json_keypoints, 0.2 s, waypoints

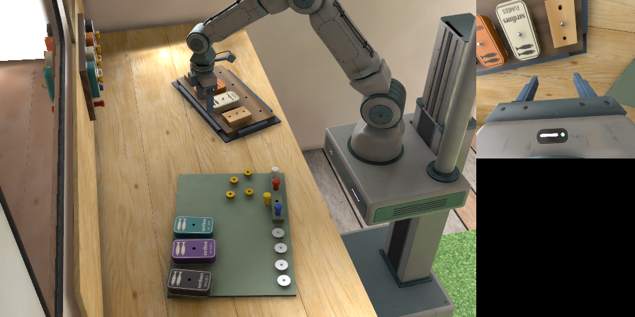R 524 -279 108, 0 0 -100, -17 98 0, 72. Base. Camera 767 1180 1174, -17 -73 -66, -97 24 -1
{"arm": {"points": [523.6, -279.6, 228.3, 531.6, -324.7, 108.1, 515.6, -233.9, 108.4]}, "base": [0.0, 0.0, 0.000]}

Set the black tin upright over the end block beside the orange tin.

{"arm": {"points": [539.7, -222.7, 228.7, 545.6, -268.1, 108.6, 533.6, -176.7, 108.8]}, "base": [-0.1, 0.0, -0.001]}
